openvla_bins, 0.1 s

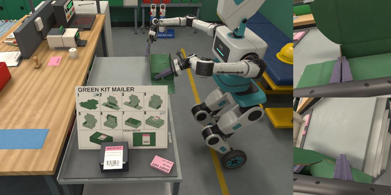R 2 -324 1742, -23 97 -11, -10 9 99, 0. L 67 -139 1528, -88 39 27, -4 -63 78, 2. Base. Camera 1691, 0 -78 -63

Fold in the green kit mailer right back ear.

139 129 128 134 130 139 1 128 128 128 128 128 128 0 128 128 128
